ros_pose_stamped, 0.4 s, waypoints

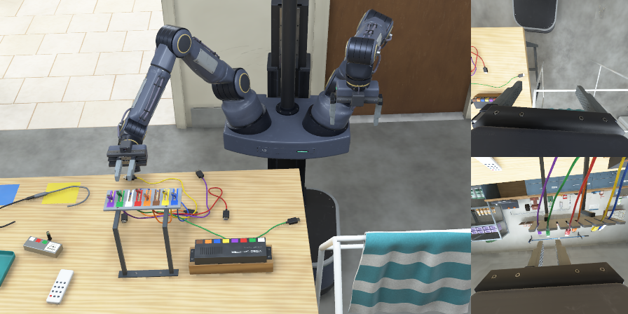R 653 -448 222, 99 10 4, -10 99 0, 23. L 493 196 321, 0 0 -100, 0 100 0, 110. Base. Camera 1966 28 1390, -77 -9 -63, -9 100 -3
right_pose: {position: {x: 0.6528, y: -0.4483, z: 0.2223}, orientation: {x: -0.035, y: 0.691, z: 0.037, w: 0.721}}
right_gripper: {position: 0.0233}
left_pose: {position: {x: 0.4933, y: 0.1957, z: 0.3207}, orientation: {x: 0.000, y: -1.000, z: 0.000, w: 0.001}}
left_gripper: {position: 0.1100}
base: {forward: 0.0000, left: 0.0000, turn_left: 0.000}

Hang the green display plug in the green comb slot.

right_pose: {position: {x: 0.5991, y: -0.4547, z: 0.2288}, orientation: {x: -0.037, y: 0.691, z: 0.040, w: 0.721}}
right_gripper: {position: 0.0921}
left_pose: {position: {x: 0.4937, y: 0.1955, z: 0.3206}, orientation: {x: 0.000, y: -1.000, z: 0.000, w: 0.000}}
